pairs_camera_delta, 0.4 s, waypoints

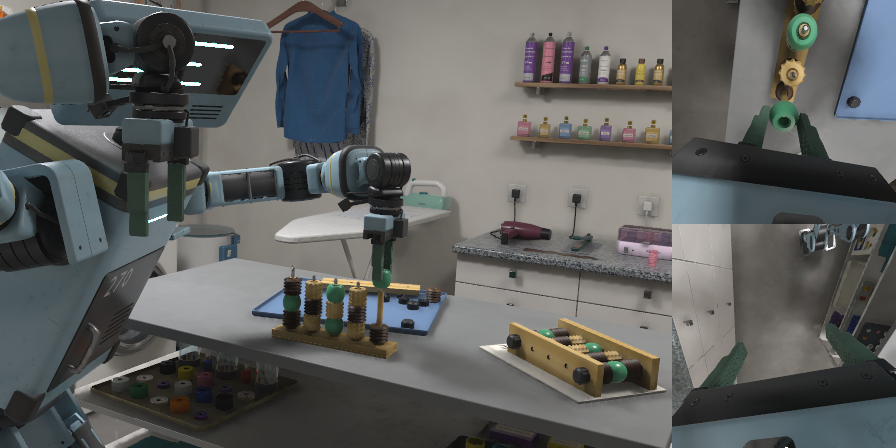R -217 -7 921, -4 99 15, 14 -15 98, 110. L 93 98 1531, -5 99 15, 43 -12 90, 39. Base. Camera 1338, 4 -99 -15

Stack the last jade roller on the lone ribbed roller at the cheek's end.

R: position x=+0 y=+0 z=+0 | L: position x=-1 y=+40 z=+6 rotation rx=+0.0 ry=+0.0 rz=-0.1 grip=-13 | base forward=+0 left=+0 turn_left=+0.0
